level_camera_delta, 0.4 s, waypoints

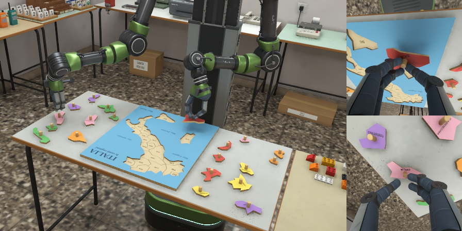R -466 763 1380, 0 100 0, 59 0 -81, 15, tips 0 -16 145, 12 16 146, -12 16 146. L 135 742 1330, -20 97 -10, 84 12 -53, 2, tips 0 10 146, 12 -12 148, -12 -7 146. Base. Camera 828, 3 49 87, 100 -6 0

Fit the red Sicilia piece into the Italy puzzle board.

R500500500500500500501t500499500i500500500m500500500 L410508564502529502498t500498499i500505498m500499500
